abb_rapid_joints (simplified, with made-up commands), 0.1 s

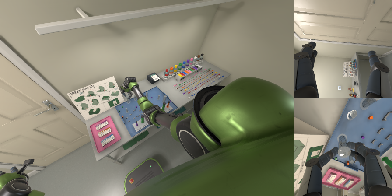R joints 4 34 64 26 -68 138, 724 -218 138, -1 0 -100, -82 -58 1, 20, tips 0 -18 144, 12 18 146, -12 19 146. L joints 35 -12 143 1 -80 0, 467 483 388, 83 56 0, 0 0 -100, 126, tips 0 75 145, 12 -74 147, -12 -74 147. Torso joints 750. Base. Head -33 52. Camera 98 -41 899, 52 -34 -79, -55 -84 0
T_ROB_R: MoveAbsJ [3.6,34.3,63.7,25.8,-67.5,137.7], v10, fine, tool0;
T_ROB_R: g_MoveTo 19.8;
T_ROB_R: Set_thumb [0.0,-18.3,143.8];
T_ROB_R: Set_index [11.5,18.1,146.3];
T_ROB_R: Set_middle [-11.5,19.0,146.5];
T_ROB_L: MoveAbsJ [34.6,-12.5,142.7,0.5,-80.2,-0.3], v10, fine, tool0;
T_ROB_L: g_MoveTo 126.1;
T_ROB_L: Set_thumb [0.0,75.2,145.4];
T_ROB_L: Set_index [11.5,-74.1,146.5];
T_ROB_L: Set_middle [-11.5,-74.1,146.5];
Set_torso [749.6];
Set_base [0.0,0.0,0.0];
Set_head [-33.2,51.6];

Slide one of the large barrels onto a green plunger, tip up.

T_ROB_R: MoveAbsJ [3.7,32.0,78.2,23.9,-78.8,142.9], v600, fine, tool0;
T_ROB_R: g_MoveTo 4.8;
T_ROB_R: Set_thumb [0.0,7.7,130.8];
T_ROB_R: Set_index [11.5,-5.8,135.6];
T_ROB_R: Set_middle [-11.5,-5.4,135.7];
T_ROB_L: MoveAbsJ [34.6,-12.5,142.8,0.6,-80.2,-0.4], v10, fine, tool0;
Set_base [0.1,0.0,0.0];
